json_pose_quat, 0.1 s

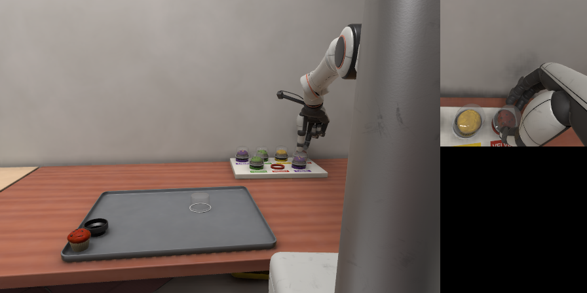R 961 -47 878, 11 10 -99, 91 -41 6, 43, tips 20 33 177, 34 97 178, 8 97 178, -14 60 82, -31 59 74. Base. Camera -215 249 1143, 97 2 -22, 3 -100 0
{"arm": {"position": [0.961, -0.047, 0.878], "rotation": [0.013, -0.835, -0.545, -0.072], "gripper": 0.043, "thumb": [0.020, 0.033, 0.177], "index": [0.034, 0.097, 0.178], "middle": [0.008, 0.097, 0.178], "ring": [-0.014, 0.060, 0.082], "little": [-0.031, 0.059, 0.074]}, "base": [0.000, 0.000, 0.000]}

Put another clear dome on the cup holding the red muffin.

{"arm": {"position": [0.961, -0.046, 0.876], "rotation": [0.012, -0.835, -0.545, -0.072], "gripper": 0.028, "thumb": [0.021, 0.042, 0.176], "index": [0.034, 0.093, 0.178], "middle": [0.009, 0.094, 0.177], "ring": [-0.014, 0.060, 0.081], "little": [-0.030, 0.058, 0.075]}}
